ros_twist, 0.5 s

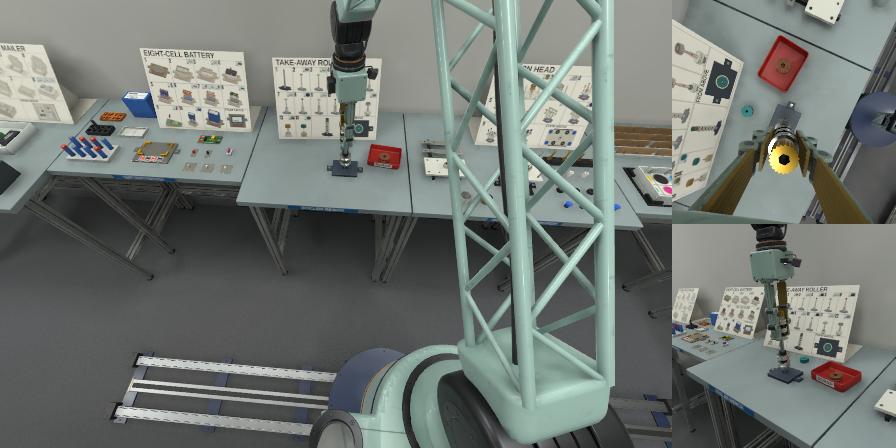R 806 237 166, -1 0 -100, -97 -26 1, 42. Camera 49 215 788, 53 4 -85, 8 -100 0

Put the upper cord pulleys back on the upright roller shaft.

twist: {linear: {x: 0.001, y: 0.000, z: -0.078}, angular: {x: 0.00, y: -0.01, z: 0.00}}
gripper: {position: 0.031}
